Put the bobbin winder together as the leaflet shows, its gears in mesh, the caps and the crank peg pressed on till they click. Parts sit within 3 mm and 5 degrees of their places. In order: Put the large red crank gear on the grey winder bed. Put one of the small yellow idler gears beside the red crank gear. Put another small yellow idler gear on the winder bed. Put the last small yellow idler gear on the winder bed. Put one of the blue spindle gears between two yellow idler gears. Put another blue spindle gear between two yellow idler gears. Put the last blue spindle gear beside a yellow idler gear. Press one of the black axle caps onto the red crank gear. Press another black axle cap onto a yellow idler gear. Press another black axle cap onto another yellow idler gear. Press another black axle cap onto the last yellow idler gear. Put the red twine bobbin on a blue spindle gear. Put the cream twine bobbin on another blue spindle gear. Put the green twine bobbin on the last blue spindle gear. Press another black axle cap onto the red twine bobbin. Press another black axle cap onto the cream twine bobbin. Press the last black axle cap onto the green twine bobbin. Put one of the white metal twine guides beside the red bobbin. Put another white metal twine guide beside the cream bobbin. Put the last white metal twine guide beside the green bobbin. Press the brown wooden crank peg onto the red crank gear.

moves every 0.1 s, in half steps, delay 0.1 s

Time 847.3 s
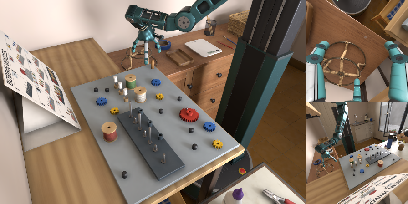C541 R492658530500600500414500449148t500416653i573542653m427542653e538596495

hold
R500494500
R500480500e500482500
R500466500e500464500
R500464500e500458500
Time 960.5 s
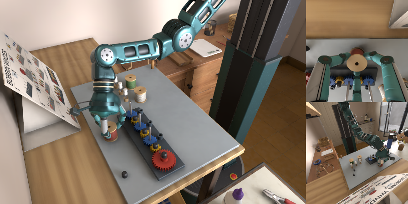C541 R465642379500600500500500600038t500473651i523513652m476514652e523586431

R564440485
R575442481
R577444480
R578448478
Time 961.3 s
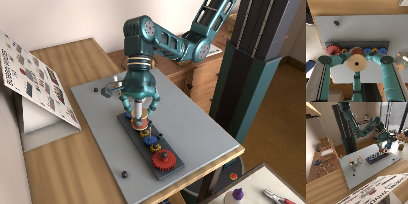C541 R494620371499600500501500600038t500473651i523513652m476514652e538595428

R520506494
hold
hold
hold
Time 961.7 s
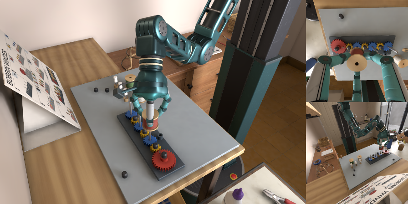C541 R499621370500600500501500600038t500473651i523513652m476514652e539596428

hold
R502500501
hold
hold
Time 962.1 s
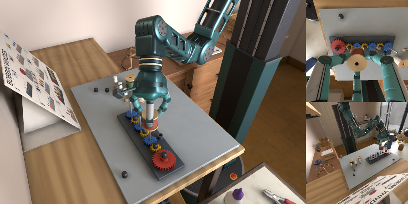C541 R499621370500600500501500600038t500473651i523513652m476514652e539596428

hold
R500504500
R500510500501500503500
R502514501
R502518501
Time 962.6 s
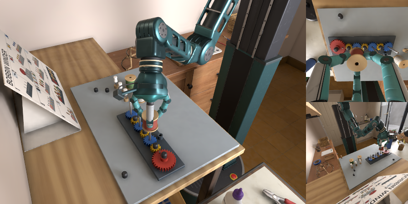C541 R499622370499600501501500600038t500473651i523513652m476514652e540597428

R500534500
R500552500
R500562500
R500558500
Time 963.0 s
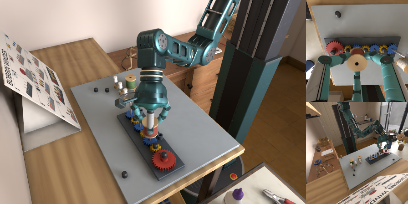C541 R499632370499600501501499600038t500473651i523513652m476514652e543599431

R502540501
R500520500i490494496m508494497
R500508500
hold
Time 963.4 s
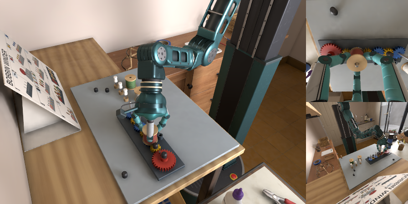C541 R499638370499600501501499600038t500473651i523513652m476514652e544600432

hold
Rt500505499i493495497m506496498
Rt500502499i497498499m502499499
Rt500499500i501500500m499500500
Rt500499500i501501500m499501500
Rt500498500i502501500m499501500
Rt500498500i502501500m498501500
Rt500494500i506503500m495503500
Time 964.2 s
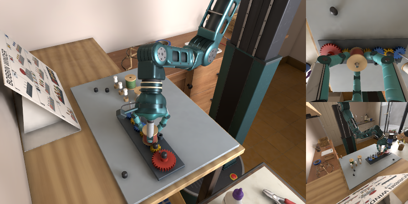C541 R499638370499600500501500600043t500470652i526515652m474515652e544600432

Rt500492500i508505500m493504500
Rt500493500m494504500
hold
hold
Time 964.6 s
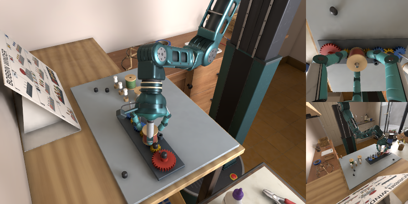C541 R499638370499600500501500600060t500462652i533519652m467519652e544600432

hold
R500494500
R499470502t500499500
R498446508
R493438534500498500500
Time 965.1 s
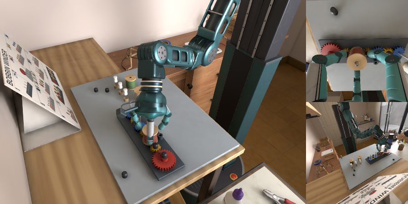C541 R499634371499600500501500600061t500461652i534519652m467519652e543599431

R488448565501496498500
R484474587501496498500
R483498600501496498500
R483510604
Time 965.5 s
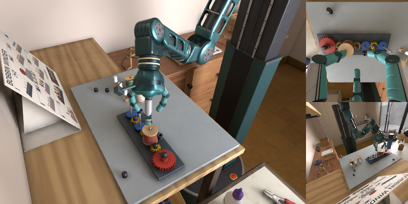C541 R496626385499600500499500600061t500461652i534519652m467519652e542601439

R482514602
R483518600
R483520600
R483524600501502498500
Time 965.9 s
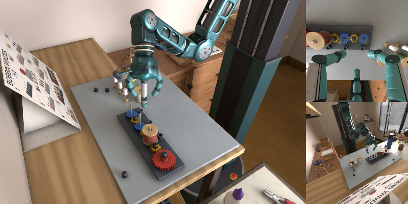C541 R493629406499600500498500600061t500461652i534519652m467519652e544605449

R482526597501504498500
R484526587
R488526569502504501500
R492524542
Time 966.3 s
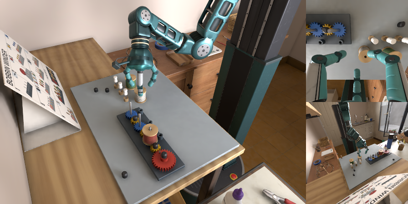C541 R489634426500600499500501600061t500461652i534519652m467519652e547607456

R496520518
R500512504
hold
hold
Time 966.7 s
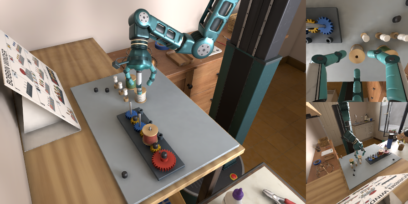C541 R488637430500600500501500600061t500461652i534519652m467519652e548607457

hold
hold
R500524500
R500548500
R500542500
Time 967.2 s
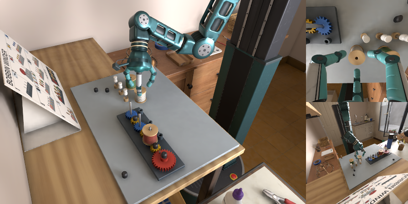C541 R488642430500600500501500600061t500461652i534519652m467519652e550607458

R500520500
hold
hold
R500500500
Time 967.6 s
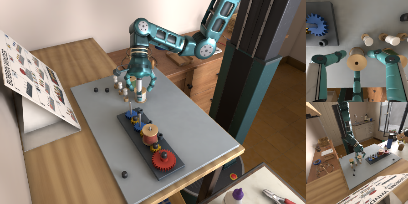C541 R488645430500600500501500600061t500461652i534519652m467519652e550608458

hold
Rt500502500i498499500m502499500
Rt500507500i493496500m506496500
Rt500511500i490494500m510494500
Rt500501500i499500500m501500500
Rt500503500i495497499m505497499
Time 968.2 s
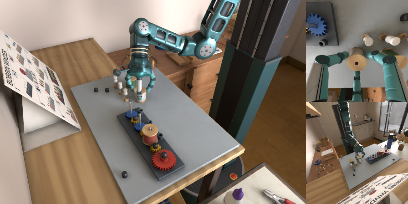C541 R488645430500600500501500600045t500469652i527515652m473515652e551608458

Ri498499500m501499500
Ri496498500m503498500
Rt500504501m502499501
Rt500502500i497498499m503498499
Rt500505498i493496497m507496497
R501496498t500507497i489494496m510494496
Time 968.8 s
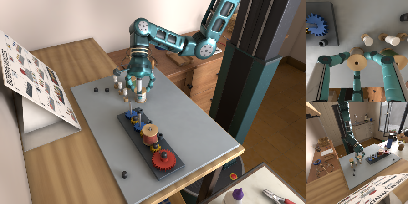C541 R488645430500600500501500600042t500471653i525514652m475514652e551608458

R500472487
R500446471
R502432444500502500500i491495497
R503430420
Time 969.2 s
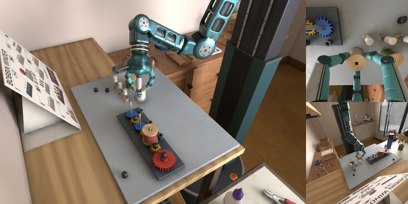C541 R488638426500600500501500600040t500471652i524514652m476514652e547606455

R502432409499502497500
R502436404499504497500
R504446401500506500500
R505456397500508500500
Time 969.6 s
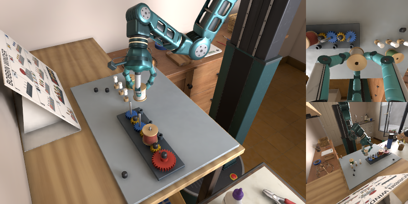C541 R489624406500600500504499600040t500471652i524514652m476514652e539602445

R504472405498508499500
R502486418497508501500
R503502446
R501512474
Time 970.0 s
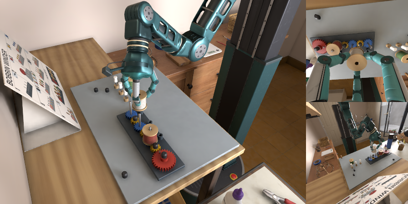C541 R490619387500600500510500600040t500471652i524514652m476514652e536598435

hold
R500504500500500500500
hold
hold
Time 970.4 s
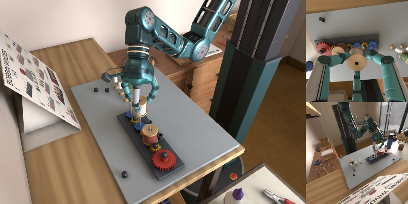C541 R490621386500600500510500600040t500471652i524514652m476514652e537598435

hold
R500502500
R499506502501500503500
R499512502
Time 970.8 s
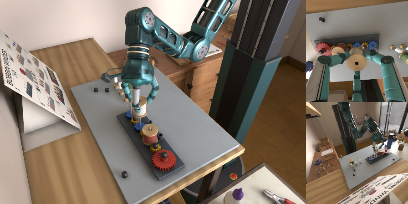C541 R490621385500600500510500600040t500471652i524514652m476514652e537598435

R500518500
R500534500
R500552500
R500562500
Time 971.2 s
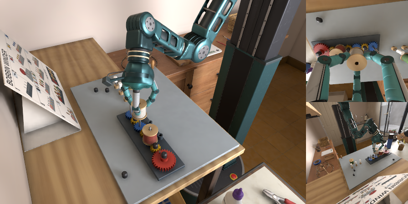C541 R490627386499600501510499600040t500471652i524514652m476514652e540600437

R500558500
R502540501
R500520500
R500508500
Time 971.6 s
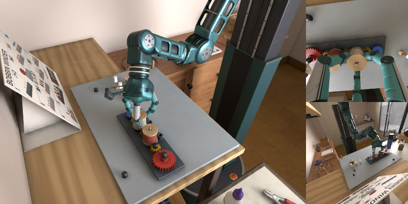C541 R490637386499600501510499600040t500471652i524514652m476514652e542602439

hold
hold
hold
Rt500503499i495497499m504498499
Rt500499500i499500500m501500500
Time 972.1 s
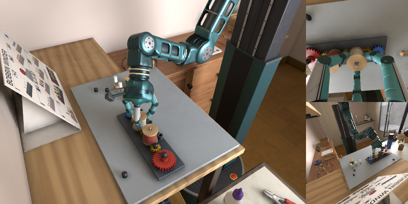C541 R490638386499600501510499600040t500471652i524514652m476514652e542602439

Ri501500500m499500500
Rt500499500i501501500m499501500
Rt500498500i502501500m498501500
Rt500497500i502501500m498501500
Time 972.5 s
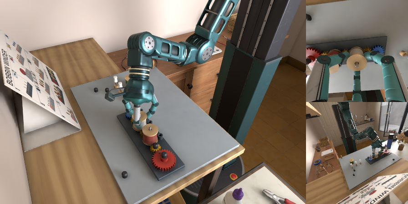C541 R490637386499600501510499600043t500469652i525515652m474515652e542602439

Rt500492500i508504500m493504500
Rm493504500
hold
hold
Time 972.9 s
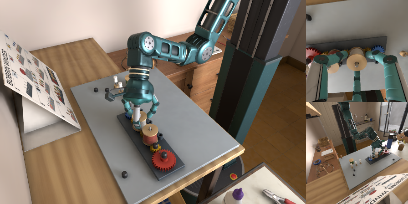C541 R490638386499600501510499600058t500462652i532519653m468519652e542602439

R500482500
R499450502
R497434521
R489438557i501500500
